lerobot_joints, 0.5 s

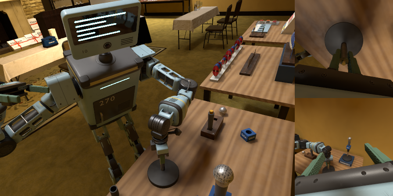R joints 39 66 51 128 -66 70 -14, 348 -354 1329, 73 68 -7, 67 -68 30, 110. L joints 101 12 -83 84 -103 92 133, 509 12 892, 0 -1 -100, 89 -46 0, 20. Torso joints 428. Base. Camera 1002 -315 1600, -73 43 -53, 56 82 -11
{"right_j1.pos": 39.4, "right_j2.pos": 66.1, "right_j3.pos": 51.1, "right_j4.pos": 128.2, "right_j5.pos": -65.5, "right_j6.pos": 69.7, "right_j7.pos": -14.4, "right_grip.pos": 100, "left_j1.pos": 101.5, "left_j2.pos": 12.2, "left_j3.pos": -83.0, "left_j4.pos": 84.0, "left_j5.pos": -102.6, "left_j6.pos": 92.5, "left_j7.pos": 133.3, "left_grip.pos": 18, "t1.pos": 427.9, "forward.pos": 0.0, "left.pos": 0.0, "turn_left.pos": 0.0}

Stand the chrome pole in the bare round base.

{"right_j1.pos": 39.4, "right_j2.pos": 66.1, "right_j3.pos": 51.1, "right_j4.pos": 128.1, "right_j5.pos": -65.5, "right_j6.pos": 69.7, "right_j7.pos": -14.4, "right_grip.pos": 100, "left_j1.pos": 103.9, "left_j2.pos": 12.2, "left_j3.pos": -86.6, "left_j4.pos": 83.9, "left_j5.pos": -100.2, "left_j6.pos": 89.9, "left_j7.pos": 67.9, "left_grip.pos": 0, "t1.pos": 427.7, "forward.pos": -0.2, "left.pos": 0.0, "turn_left.pos": 0.0}
